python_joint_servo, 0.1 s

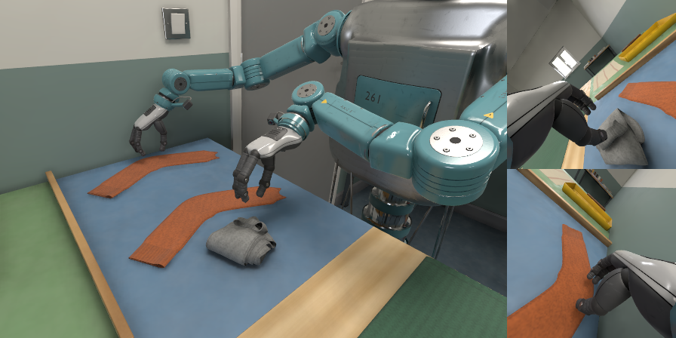R joints 34 58 -20 79 57 -56 5, 554 -503 844, 0 0 -100, 100 -6 0, 44, tips 15 17 124, 21 76 125, 4 76 125. L joints 71 1 -87 100 5 -111 95, 502 -38 915, 35 9 -93, -91 -22 -36, 44, tips 15 -17 125, 21 -76 125, 4 -77 126. Torso joints 279. Base. Camera 775 344 1216, -52 -71 -47, -81 58 2
right.servo_j([0.596, 1.018, -0.346, 1.383, 1.003, -0.982, 0.093])
right.gripper.move(0.044)
right.move_thumb(0.015, 0.017, 0.124)
right.move_index(0.021, 0.076, 0.125)
right.move_middle(0.004, 0.076, 0.125)
left.servo_j([1.246, 0.013, -1.523, 1.743, 0.085, -1.937, 1.660])
left.gripper.move(0.044)
left.move_thumb(0.015, -0.017, 0.125)
left.move_index(0.021, -0.076, 0.125)
left.move_middle(0.004, -0.077, 0.126)
torso.move(0.279)
base.move(0.000, 0.000, 0.000)

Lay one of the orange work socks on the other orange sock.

right.servo_j([0.584, 0.988, -0.357, 1.342, 0.988, -0.939, 0.073])
right.gripper.move(0.043)
right.move_thumb(0.015, 0.018, 0.124)
right.move_index(0.021, 0.075, 0.125)
right.move_middle(0.004, 0.075, 0.125)
left.servo_j([1.222, 0.004, -1.529, 1.785, 0.110, -1.919, 1.629])
left.gripper.move(0.045)
left.move_index(0.021, -0.076, 0.126)
